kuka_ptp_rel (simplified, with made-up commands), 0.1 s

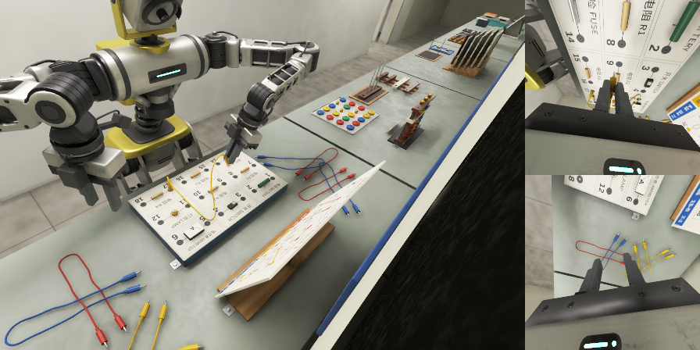R joints 127 73 -107 118 -72 101 -75, 350 -317 1050, 0 0 -100, 87 50 0, 38. L joints 95 43 -99 126 103 -63 -21, 306 54 931, -16 -37 -92, 98 -18 -9, 11. Torso joints 386. Base. Camera 779 -411 1470, -44 60 -67, 74 66 11

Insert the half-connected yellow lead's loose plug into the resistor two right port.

R: PTP_REL {A1 0.20, A2 -0.07, A3 0.14, A4 -0.13, A5 0.22, A6 0.26, A7 0.00}
L: PTP_REL {A1 -1.60, A2 -2.95, A3 0.81, A4 -3.13, A5 2.72, A6 2.17, A7 -6.34}
L: GRIP(0.0)
SET_torso({t1 -1.9})
